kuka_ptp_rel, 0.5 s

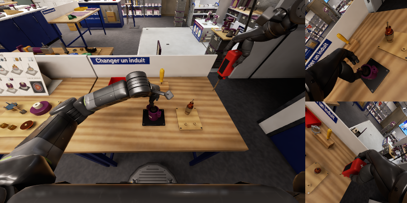R joints 95 65 -63 99 -97 86 -159, 484 -338 348, 0 0 -100, 98 22 0, 36, tips 16 20 124, 24 71 125, 6 71 125, -10 43 56, -22 41 51. L joints 63 21 -64 119 40 -96 57, 414 -9 161, 1 0 -100, -93 37 -1, 30, tips 15 -25 124, 23 -69 125, 6 -70 124, -10 -40 65, -21 -39 59. Torso joints 366. Base. Head 0 50. Camera 71 -3 574, 64 0 -77, 0 -100 0

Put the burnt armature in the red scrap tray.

R: PTP_REL {A1 0.02, A2 0.08, A3 0.03, A4 0.01, A5 0.06, A6 0.01, A7 -0.05}
R: GRIP(20.9)
L: PTP_REL {A1 -2.86, A2 1.17, A3 -3.35, A4 -0.58, A5 -3.80, A6 3.93, A7 0.70}
L: GRIP(34.2)
L: SET_thumb({thumb_x 0.0, thumb_y 3.1, thumb_z 1.0})
L: SET_index({index_x 0.4, index_y -1.7, index_z 0.4})
L: SET_middle({middle_x 0.0, middle_y -1.5, middle_z 0.8})
L: SET_ring({ring_x 0.0, ring_y 1.0, ring_z 1.0})
